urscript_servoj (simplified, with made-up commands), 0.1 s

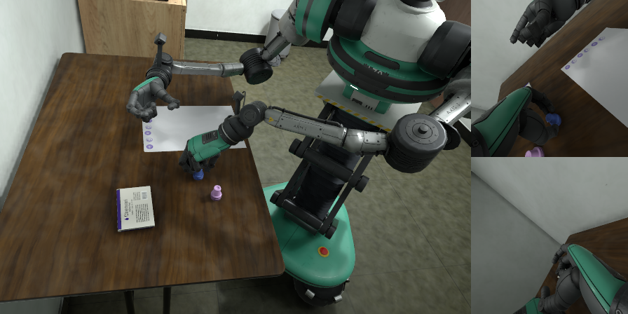R joints 3 26 29 95 106 -60 14, 510 -355 167, 32 95 -4, 95 -32 -1, 32, tips 16 15 108, 16 79 109, 6 44 74, -10 40 66, -22 39 59. L joints 78 -8 -92 68 48 -52 38, 475 -249 33, -1 0 -100, -67 74 1, 25, tips 15 -27 124, 23 -66 125, 6 -67 125, -10 -42 58, -22 -41 53. Torso joints 216. Camera 965 86 655, -65 -32 -69, -57 81 16
right: servoj([0.0608, 0.4473, 0.5098, 1.6522, 1.8544, -1.0467, 0.2359])
right: rq_move(170)
right: set_thumb([0.016, 0.015, 0.108])
right: set_index([0.016, 0.079, 0.109])
right: set_middle([0.006, 0.044, 0.074])
right: set_ring([-0.010, 0.040, 0.066])
right: set_little([-0.022, 0.039, 0.059])
left: servoj([1.3605, -0.1462, -1.6074, 1.1804, 0.8446, -0.9115, 0.6664])
left: rq_move(189)
left: set_thumb([0.015, -0.027, 0.124])
left: set_index([0.023, -0.066, 0.125])
left: set_middle([0.006, -0.067, 0.125])
left: set_ring([-0.010, -0.042, 0.058])
left: set_little([-0.022, -0.041, 0.053])
set_torso([0.216])

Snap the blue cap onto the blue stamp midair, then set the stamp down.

right: servoj([0.0602, 0.4471, 0.5098, 1.6532, 1.8541, -1.0463, 0.2362])
right: set_little([-0.021, 0.039, 0.060])
left: servoj([1.4049, -0.1167, -1.5658, 1.2614, 0.8684, -0.9811, 0.6748])
left: rq_move(165)
left: set_thumb([0.015, -0.021, 0.124])
left: set_index([0.024, -0.073, 0.125])
left: set_middle([0.006, -0.073, 0.125])
left: set_ring([-0.010, -0.041, 0.064])
left: set_little([-0.021, -0.040, 0.058])
